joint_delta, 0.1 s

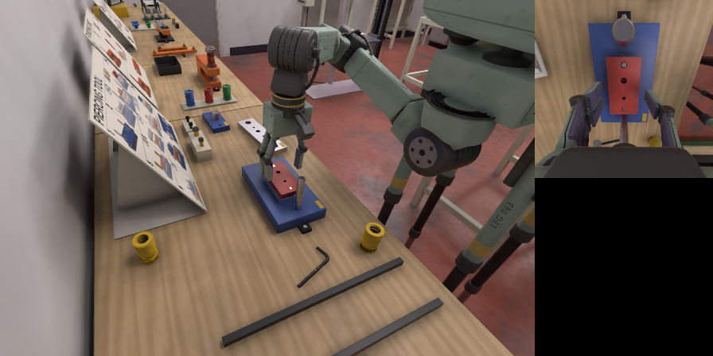R joints 90 106 -64 126 -62 100 -48, 540 -132 92, 1 -1 -100, -100 0 -1, 68. Torso joints 584. Base. Camera 792 313 477, -33 -69 -64, -91 41 3

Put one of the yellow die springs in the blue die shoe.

R495522534469531526494500 B500500500
